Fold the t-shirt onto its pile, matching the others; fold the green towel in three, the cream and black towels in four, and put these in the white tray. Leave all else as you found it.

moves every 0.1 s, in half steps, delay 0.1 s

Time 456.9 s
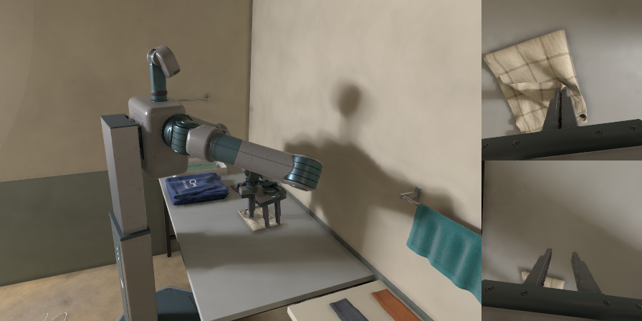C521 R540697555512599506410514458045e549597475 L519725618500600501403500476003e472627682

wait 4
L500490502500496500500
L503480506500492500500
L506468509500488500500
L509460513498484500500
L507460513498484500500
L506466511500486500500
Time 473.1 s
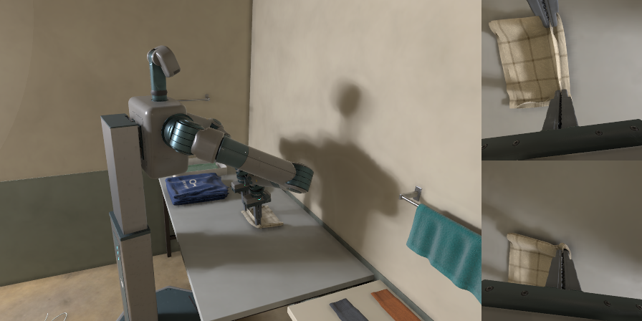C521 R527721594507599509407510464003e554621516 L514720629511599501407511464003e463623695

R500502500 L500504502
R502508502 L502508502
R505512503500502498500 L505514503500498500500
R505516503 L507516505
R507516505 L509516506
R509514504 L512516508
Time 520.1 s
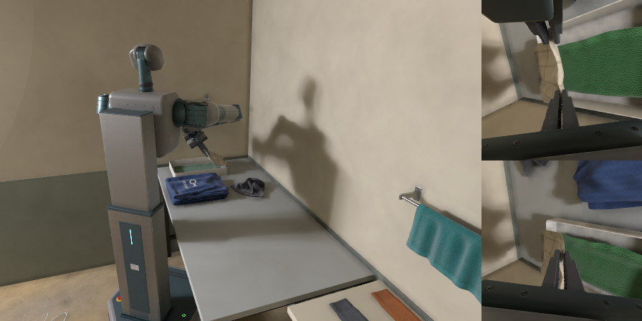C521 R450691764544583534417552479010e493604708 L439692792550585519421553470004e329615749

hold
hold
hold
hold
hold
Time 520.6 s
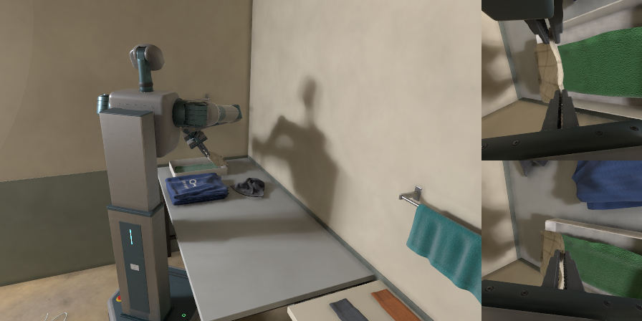C521 R450692764544583534417552479010e492604708 L439692792550585518421553470004e328615749

R504498497 L504498497
hold
hold
hold
hold
hold
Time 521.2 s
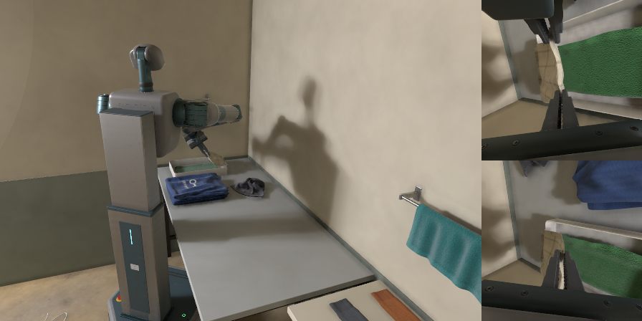C521 R450692764544583534417552479010e493604708 L440692792550585518421553470004e329615749

R493504495500500498500e491500504 L493504493
R486510492498500498500e481502508 L486510490
R480516490e475508509 L479516488500500498500
R477518488498500498500e477516506 L477518488
R475520486 L475520486498500498500
R473522485498500498500 L473520485498500498500
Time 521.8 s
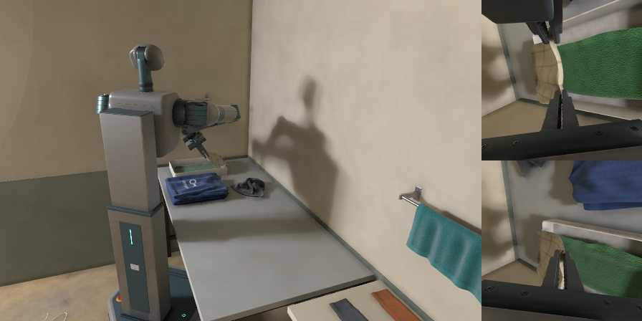C521 R448694763544583533417552479010e489605709 L437694791550585518421553470004e326616748

R470524483 L468522484
R466526482498500498500 L466524482498500498500
R460526481497498496500 L462526481497500496500
R458528482 L458528482
R455528480497500496500 L455528480497500496500
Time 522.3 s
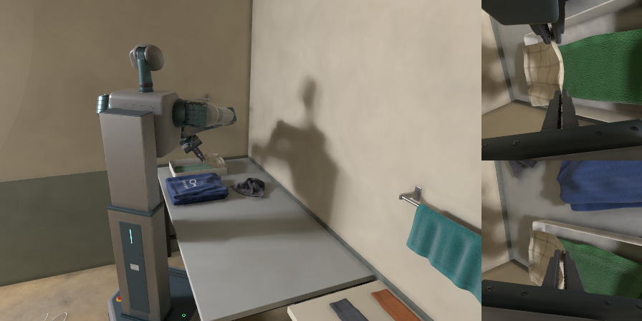C521 R441699760545583532418553478010e483609710 L431699788551584517422554469004e319619747

R451528479496500499500 L451528479496500499500
R446528476496500501500 L449526477494500501500
R445526476494498503500 L445526476494500503500
R442526474495498505500 L442526474495500505500
R443524476495498505500 L440526475495500505500e464498491
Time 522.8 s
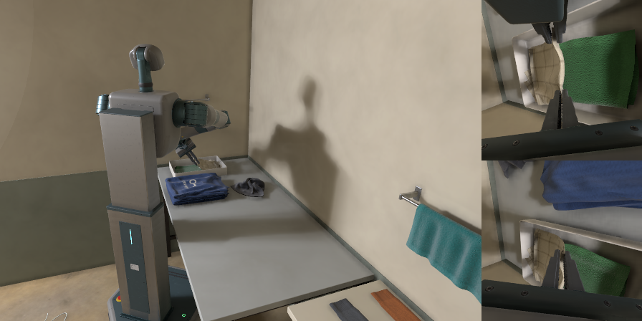C521 R431705756546584530419553476010e474615711 L421705784552584515422554467004e311622744

R441522477495500507500 L441522477493500505500
R441522477493500507500 L441520477493500505500
R441522477494498509500 L443520478493500507500
R445520480494498509500 L445520478494502509500
R447518480494498511500 L449516479494502511500
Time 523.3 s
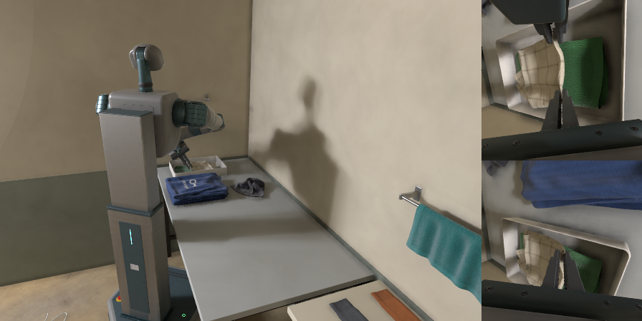C521 R419710752542587526417549473010e466619711 L409710780549587511420549465004e302622741

R450516481494498511500 L450516481494502513500
R456512484494498513500 L454514482494502513500
R458512484494498511500 L458512484494502513500
R462510485494500511500 L461510485494500511500
R464510484496500511500 L465508486494500511500
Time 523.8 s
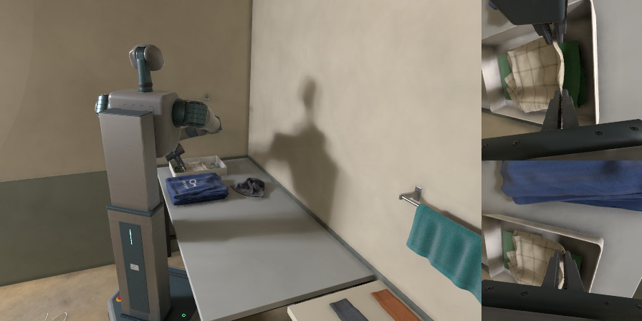C521 R409714749535591522414540470010e462623711 L398714777541591506416540464004e298620740

R467508488496500509500 L465508486496500509500
R471506489496498509500 L471506487496502509500
R480504492 L480504490
hold
hold
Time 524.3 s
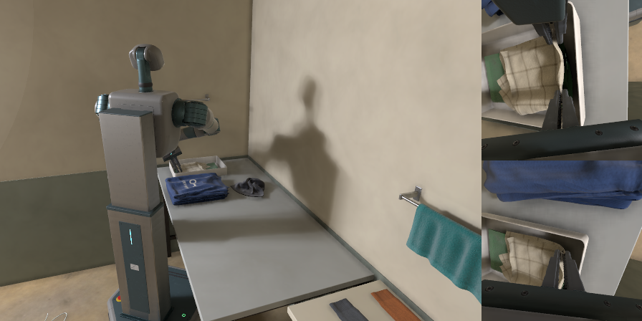C521 R403716747530593520412535468010e460625710 L392716775536593504414535463004e296619740

L500498498
hold
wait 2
R506484499 L508484498
R512470498502502502500 L514470499500500502500
R516458499 L520458500
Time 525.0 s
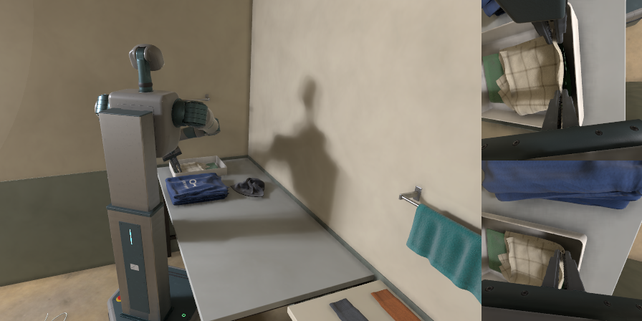C521 R403715747529594520412534468010e460625710 L392715775535593503414534463004e296619740

R520454498503500504500 L522452500503500504500
R522450500 L524448499503500504500
R524446499501500504500 L526444499503500504500
R527442501501500504500 L526442499501500504500e524468518
R531438500503500504500 L528438499501498504500
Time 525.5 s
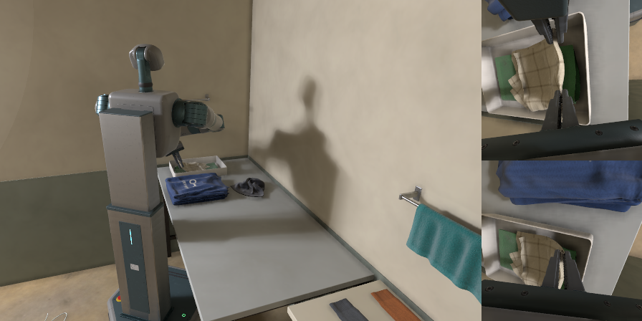C521 R407706747527594521411532469010e467620711 L397706775534594504413533464004e298615742

R535434500503496504500 L530432498501496506500
R536428499501492504500 L532428496501492506500
R541422500501486504500 L532420496501486506500
R545414502499482506500 L532414496499482504500
R551408500499476506500 L533408494499478504500
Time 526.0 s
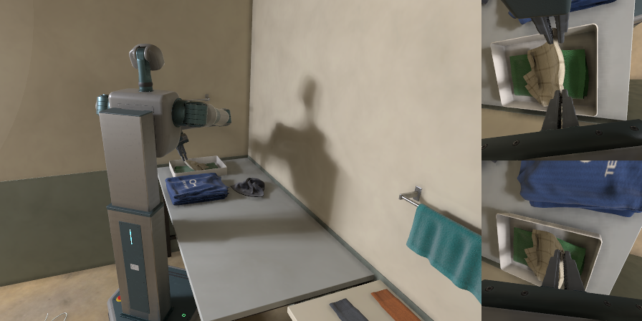C521 R415690748522595524412530464010e480609711 L403690775530595507414530458004e304606746

R555404500499474506500e579424487 L533404492499476506500
R559402501499474504500e582424480 L535400489499474506500e536448520
R561402501499474504500 L534402487499474506500e540444519
R562408502499472504500 L534408487499472506500
R560416505499472504500 L534416487499472506500
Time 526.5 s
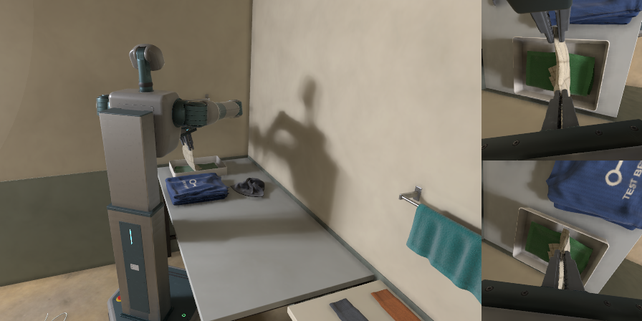C521 R425673749515595526418527450010e494597709 L409673774525596511421527445004e308598749

R561428509499470504500 L534428487499472506500
R559438511499470504500 L534438485499470504500
R556448514498466500500 L532450488498468500500
R554456514498464498500 L530456488500464498500
R550462517497462496500 L526464489499462496500
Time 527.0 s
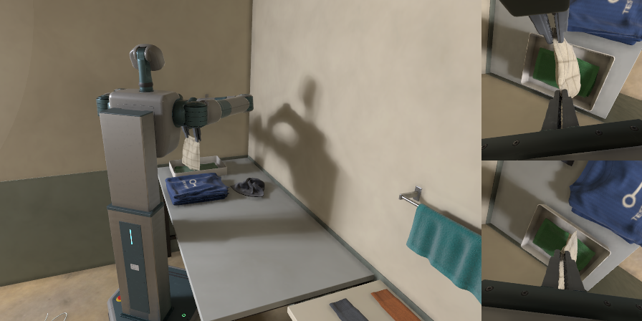C521 R438659751506596528432524431010e511586700 L416659772520597515436524427004e318589752

R546468518497464496500 L526468489499464496500
R544472518499466496500 L524472489497466496500
R540476517499468496500 L525474491497468496500
R538480517499470496500 L521480492497470496500
R534484516497472496500 L519484490497472496500
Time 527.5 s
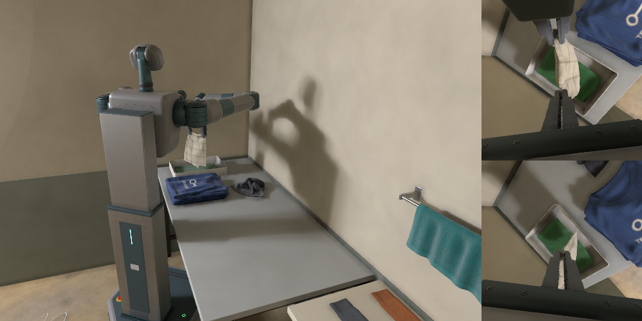C521 R446655755502596527449525417010e517582695 L421655770518597518453524415004e323587753

R532486516499476496500 L517488491499474496500
R527488515499476496500 L515490491499476496500e521490502
R527492515499478496500 L515492491500478498500e523496502
R525494514500480498500 L513494493500480498500e523494502
R518496509500486498500 L509496494500486498500e516502501
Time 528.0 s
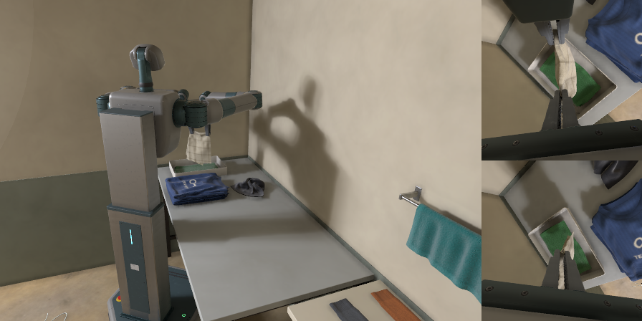C521 R452653758500596526465525410010e521581692 L424653769517596520470524408004e327586753

hold
hold
hold
hold
hold
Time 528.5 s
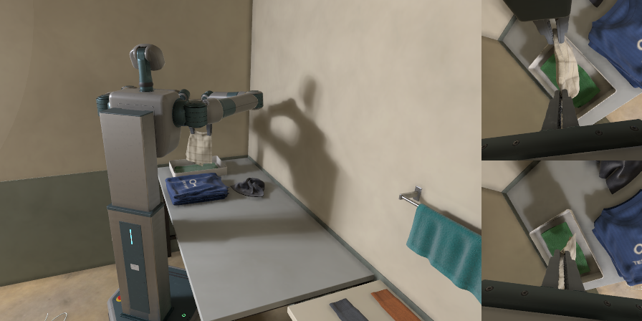C521 R454652760499596526469525408010e522580691 L425653769517596521474524407004e329586753

R500498498
hold
hold
hold
hold
